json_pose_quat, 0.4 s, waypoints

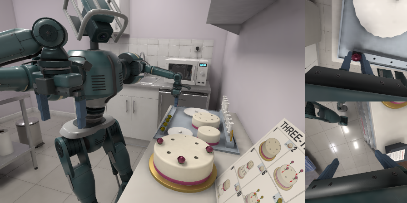R 302 -308 252, 0 0 -100, 96 29 0, 110. L 176 583 39, 1 0 -100, 32 -95 1, 27. Base. Camera 724 -501 438, -55 78 -30, 81 59 4
{"right": {"position": [0.302, -0.308, 0.252], "rotation": [0.001, 0.595, 0.804, -0.002], "gripper": 0.110}, "left": {"position": [0.176, 0.583, 0.039], "rotation": [0.002, 0.987, 0.163, 0.004], "gripper": 0.027}, "base": [0.000, 0.000, 0.000]}

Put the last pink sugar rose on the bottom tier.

{"left": {"position": [0.175, 0.583, 0.052], "gripper": 0.018}}
